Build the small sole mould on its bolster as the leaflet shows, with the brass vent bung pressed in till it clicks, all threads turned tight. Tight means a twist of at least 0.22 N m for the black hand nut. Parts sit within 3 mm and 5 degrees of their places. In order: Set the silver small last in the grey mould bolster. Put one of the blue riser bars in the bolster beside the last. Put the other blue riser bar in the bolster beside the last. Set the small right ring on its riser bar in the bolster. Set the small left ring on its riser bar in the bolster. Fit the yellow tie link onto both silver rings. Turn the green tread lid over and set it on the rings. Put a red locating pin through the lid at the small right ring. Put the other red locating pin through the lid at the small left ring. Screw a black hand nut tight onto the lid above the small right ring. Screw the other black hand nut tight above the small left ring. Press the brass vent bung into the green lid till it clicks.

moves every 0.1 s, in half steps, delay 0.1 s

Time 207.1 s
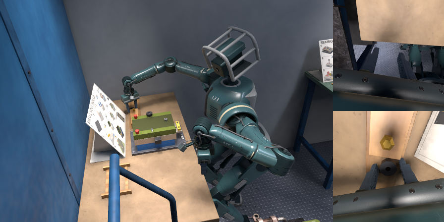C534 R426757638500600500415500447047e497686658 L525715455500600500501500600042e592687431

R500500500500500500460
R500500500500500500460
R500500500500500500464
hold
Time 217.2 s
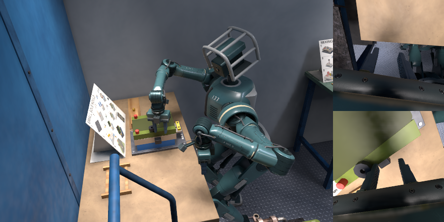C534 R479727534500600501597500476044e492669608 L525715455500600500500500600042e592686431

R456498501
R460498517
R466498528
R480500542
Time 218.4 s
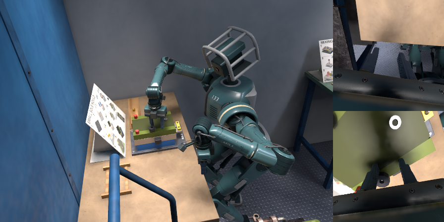C534 R475727545499600500597501476045e491669619 L525715455500600500501500600042e592686432

R517500460
R501500453
R486500455
R479498462
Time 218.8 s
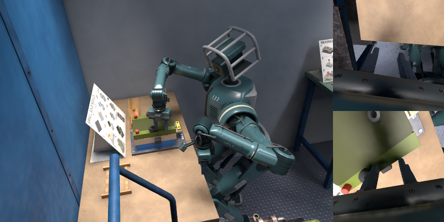C534 R480727538500600501597500476044e492669612 L525715455500600500500500600042e592686432

R472498469
R460498486
R456498501
R460500517
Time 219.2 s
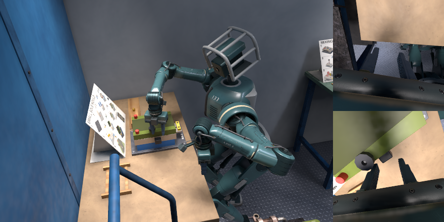C534 R475726532500600500597500476044e492671605 L525715455500600500500500600042e592686431

R467500530
R482500541
R499498544
R501498530
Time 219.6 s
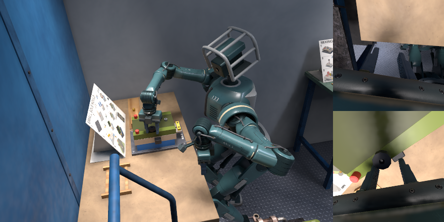C534 R468727536499600500597500476045e491671609 L525715455500600500501500600042e592686431

R496498513
R494500503
R496502501
hold
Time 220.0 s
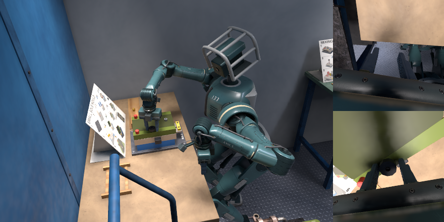C534 R467726540500600500597500476044e491671612 L525715455500600500501500600042e592686432

R500500500
hold
R506500497
R511500500
R513500516e503488517
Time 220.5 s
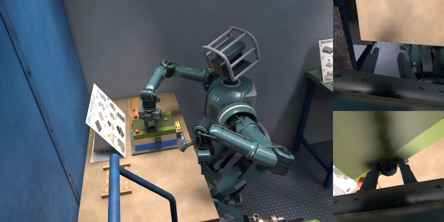C534 R468726540500600500597500476044e491671612 L525715455500600500501500600042e592686432

R516500530
R530498527
R537500517
R530498510
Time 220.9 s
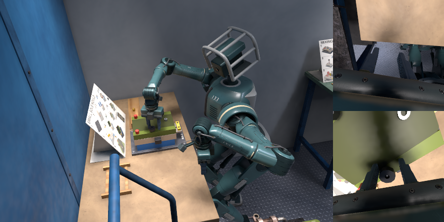C534 R471727545499600500597501475045e491669617 L525715455500600500501500600042e592686431

R510498507
R480500503
R462500493
R465500473
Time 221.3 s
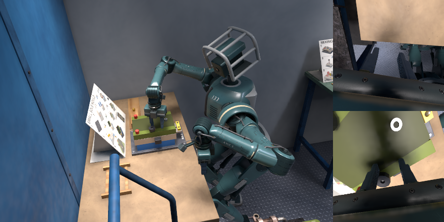C534 R473726546500600500597500476044e491669619 L525715455500600500501500600042e592686431

R476500462500492500500
R489502472500460500500
R496500490500426500500
R499500499500410500500
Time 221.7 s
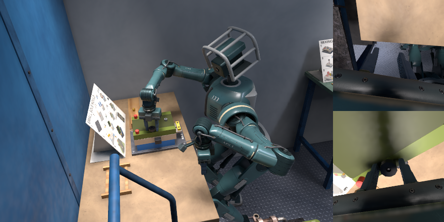C534 R467726540500600500599500488044e491671612 L525715455500600500500500600042e592686431

R500500500500408500500
R500500500500406500500
R499500501500412500500
R500500500500446500500
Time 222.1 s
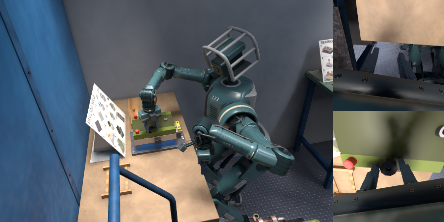C534 R467726540500600500584500554044e490674612 L525715455500600500501500600042e592686431

R500500500
hold
R500500500500500500495
R500500500
